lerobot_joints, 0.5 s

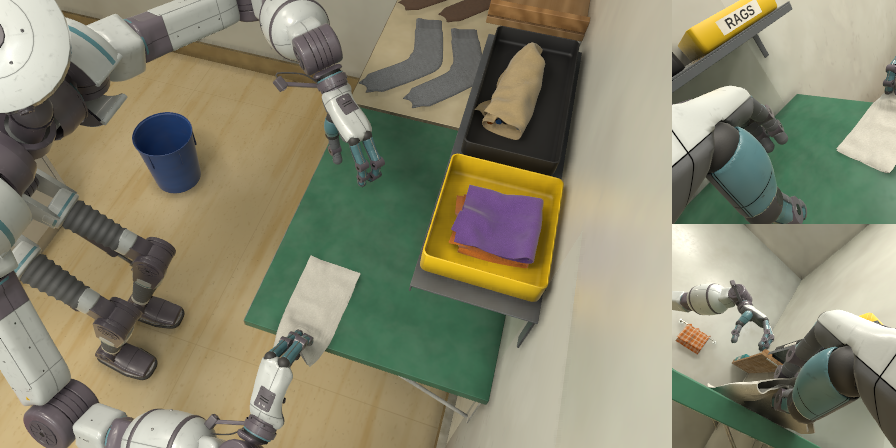R joints 56 24 -5 90 128 -71 -76, 737 -142 837, 17 92 -34, 6 34 94, 0, tips 23 48 153, 32 64 155, 7 61 154. L joints 110 66 -61 117 80 -58 21, 729 211 988, 13 -19 -97, -82 53 -21, 75, tips 21 -10 153, 30 -106 154, 5 -106 154. Torso joints 289. Base. Camera 962 -535 1918, -19 53 -83, 95 32 -1
{"right_j1.pos": 56.0, "right_j2.pos": 24.5, "right_j3.pos": -4.8, "right_j4.pos": 89.9, "right_j5.pos": 128.0, "right_j6.pos": -70.8, "right_j7.pos": -76.2, "right_grip.pos": 0, "right_thumb_x.pos": 22.6, "right_thumb_y.pos": 47.7, "right_thumb_z.pos": 153.5, "right_index_x.pos": 32.3, "right_index_y.pos": 64.1, "right_index_z.pos": 154.9, "right_middle_x.pos": 6.9, "right_middle_y.pos": 61.0, "right_middle_z.pos": 154.4, "left_j1.pos": 110.3, "left_j2.pos": 65.6, "left_j3.pos": -60.6, "left_j4.pos": 117.4, "left_j5.pos": 80.3, "left_j6.pos": -58.2, "left_j7.pos": 20.6, "left_grip.pos": 63, "left_thumb_x.pos": 20.9, "left_thumb_y.pos": -10.5, "left_thumb_z.pos": 153.0, "left_index_x.pos": 30.3, "left_index_y.pos": -105.8, "left_index_z.pos": 154.4, "left_middle_x.pos": 5.4, "left_middle_y.pos": -106.0, "left_middle_z.pos": 154.3, "t1.pos": 289.2, "forward.pos": 0.0, "left.pos": 0.0, "turn_left.pos": 0.0}

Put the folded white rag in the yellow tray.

{"right_j1.pos": 58.2, "right_j2.pos": 27.3, "right_j3.pos": -7.3, "right_j4.pos": 96.0, "right_j5.pos": 123.0, "right_j6.pos": -65.1, "right_j7.pos": -68.5, "right_grip.pos": 0, "right_thumb_x.pos": 24.4, "right_thumb_y.pos": 74.8, "right_thumb_z.pos": 142.4, "right_index_x.pos": 29.0, "right_index_y.pos": 46.4, "right_index_z.pos": 147.2, "right_middle_x.pos": 7.1, "right_middle_y.pos": 52.0, "right_middle_z.pos": 149.4, "left_j1.pos": 110.3, "left_j2.pos": 65.7, "left_j3.pos": -60.6, "left_j4.pos": 117.5, "left_j5.pos": 80.3, "left_j6.pos": -58.2, "left_j7.pos": 20.7, "left_grip.pos": 64, "left_thumb_x.pos": 21.0, "left_thumb_y.pos": -10.1, "left_thumb_z.pos": 153.0, "left_index_x.pos": 30.3, "left_index_y.pos": -106.0, "left_index_z.pos": 154.4, "left_middle_x.pos": 5.4, "left_middle_y.pos": -106.2, "left_middle_z.pos": 154.3, "t1.pos": 289.1, "forward.pos": -0.2, "left.pos": 0.0, "turn_left.pos": 0.0}
